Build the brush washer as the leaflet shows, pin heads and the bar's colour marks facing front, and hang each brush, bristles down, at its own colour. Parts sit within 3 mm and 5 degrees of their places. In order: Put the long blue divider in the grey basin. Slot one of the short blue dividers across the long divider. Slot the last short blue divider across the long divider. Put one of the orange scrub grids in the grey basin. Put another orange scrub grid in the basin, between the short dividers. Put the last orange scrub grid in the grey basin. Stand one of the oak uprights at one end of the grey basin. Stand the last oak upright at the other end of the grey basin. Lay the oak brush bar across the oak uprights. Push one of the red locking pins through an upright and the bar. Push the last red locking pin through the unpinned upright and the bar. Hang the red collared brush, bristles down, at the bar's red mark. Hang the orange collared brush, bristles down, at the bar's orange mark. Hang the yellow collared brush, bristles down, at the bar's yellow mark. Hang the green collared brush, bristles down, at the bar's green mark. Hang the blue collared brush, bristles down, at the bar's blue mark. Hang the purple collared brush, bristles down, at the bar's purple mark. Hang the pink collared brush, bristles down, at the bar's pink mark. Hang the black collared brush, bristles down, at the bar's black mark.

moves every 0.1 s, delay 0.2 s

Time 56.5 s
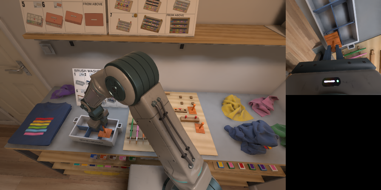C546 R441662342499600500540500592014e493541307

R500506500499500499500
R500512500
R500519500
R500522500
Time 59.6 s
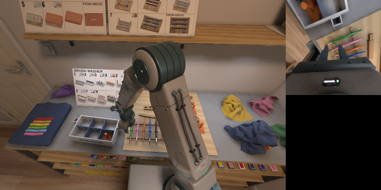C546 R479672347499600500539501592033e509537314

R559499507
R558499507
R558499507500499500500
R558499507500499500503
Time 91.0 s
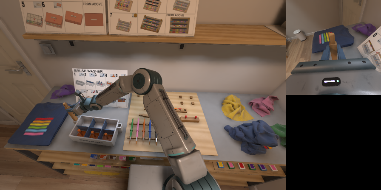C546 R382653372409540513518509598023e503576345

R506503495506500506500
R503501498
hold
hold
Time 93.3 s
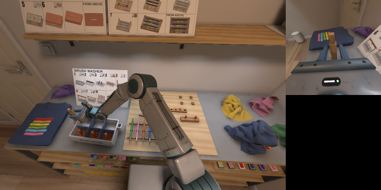C546 R385663370406529516517501598038e498582346

R541487501498500488500
R542500504497500483500
R541508505497500480500
R540512506496500479500
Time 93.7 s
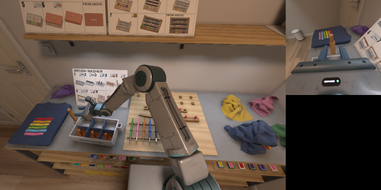C546 R394656369407534516517501598038e507569343

R539514506496499479500
R540515506496500479500
R540513508497500479500
R540511507497500479500
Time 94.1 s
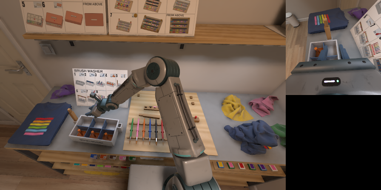C546 R413660371421561513517501598038e518562343

R541510508497500479500
R541511505497499479500
R540511504496499479500
R541512505496500479500
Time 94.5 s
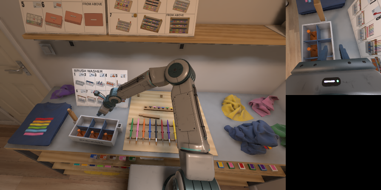C546 R429665374442581511518500598038e535571350

R541512506496500479500e500500500
R541511506497500479500e498500500
R541510506496500479500
R542509506497500479500
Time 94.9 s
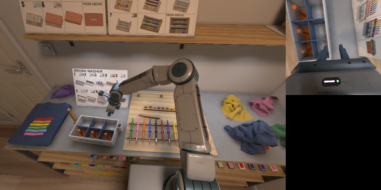C546 R445669377467594506517499599038e538571350

R541509506497500479497
R541509506497500479500
R542509506496500479500
R542508506496499479500e489506502
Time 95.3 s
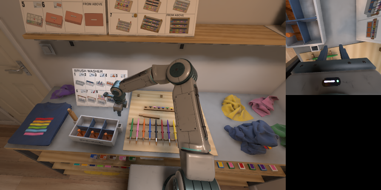C546 R462673379495600502517499599035e536570350

R541507506496500479500e489508503
R541507507497500479500e488510504
R541507507497500479500
R542507506497500479500
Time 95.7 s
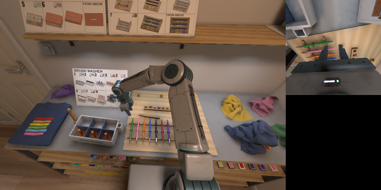C546 R478676382523597497516500599035e532572351

R541506506497500479500
R540506506496500480500
R538505506496499481500
R532504505497499484500
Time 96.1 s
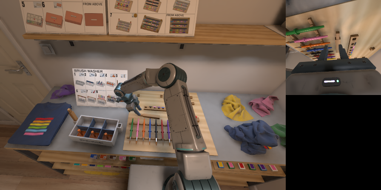C546 R495679384550587493516499599035e527576352

R523503503498500488500e495513504
R512501502500500493500
R505500501500500497500
hold
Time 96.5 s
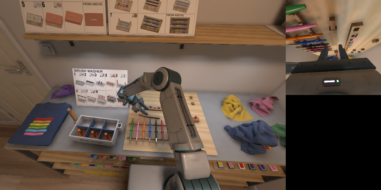C546 R507681386566574489515501599035e523582354

hold
hold
R504511499
R508520499
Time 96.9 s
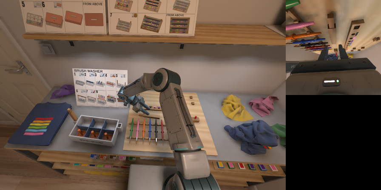C546 R509681387569571489515500599035e523582354

R510525499
R509522499
R508519498
R507516499
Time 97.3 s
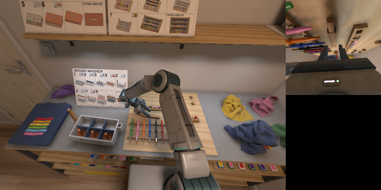C546 R511686386569571489516500599035e524586355

R504510499
R502504500
hold
R500500500500500500465
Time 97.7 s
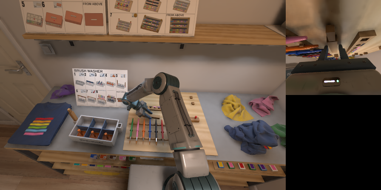C546 R514694386569571489516500599035e524589356

hold
hold
hold
hold
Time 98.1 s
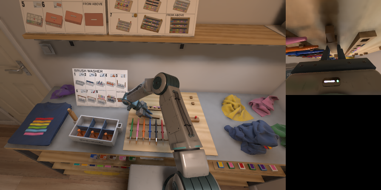C546 R514694386569571489516500599023e524590356

hold
R499485499500500501500
R497470498501501503500e510475494
R489460495502501509500e518463490
R482462491502501514500e522462488
R476466488502500518500
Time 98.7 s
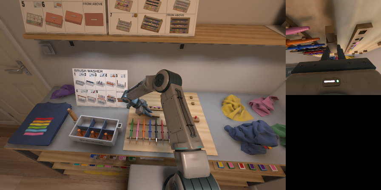C546 R513687386567573489516500599023e526585355

R474471487501501519500
R473474487501501520500
R473476488502501520500
R473478488502501520500
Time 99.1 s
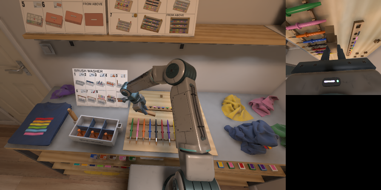C546 R504673381547588491517501599023e534570350

R473481487502501520500
R473485488502501520500e525487490
R473489488502501520500
R473491488501501520500
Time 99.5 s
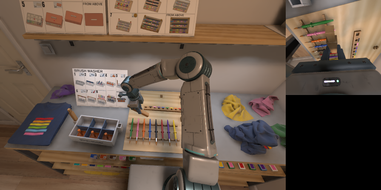C546 R493665376522597494517502599023e543560344

R473493487501500521500
R472495487502500521500
R473497488502501520500
R473498488502501520500
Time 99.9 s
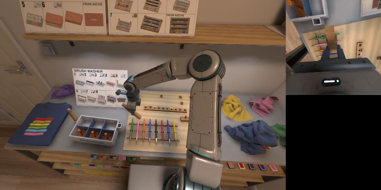C546 R482662371494600496517505598023e552557340

R473499488502501520500
R474500487502500520500
R473501487501500520500e517514504
R473502488501501520500e514515506
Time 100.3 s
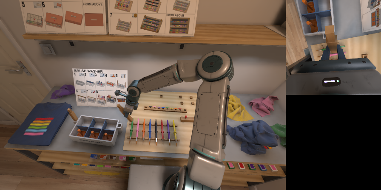C546 R471661366468595499517506598023e559558339

R475503489502501520500
R480502490502501516500
R486502492501500511500
R492501496500500506500
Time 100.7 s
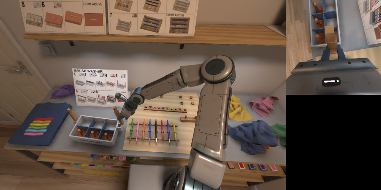C546 R462661362446584501516508598023e564562341

R498501499
hold
hold
hold
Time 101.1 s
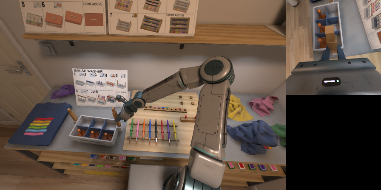C546 R458662360437578502515509598023e564564342

R500504501
R500507502
R500508502
R500506501
R499505501
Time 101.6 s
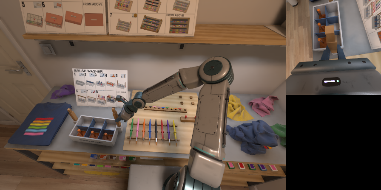C546 R458663360437578502515509598023e563565343

R499504502
R500505500503500503500
R503505497507500506500
R503503497506500506500
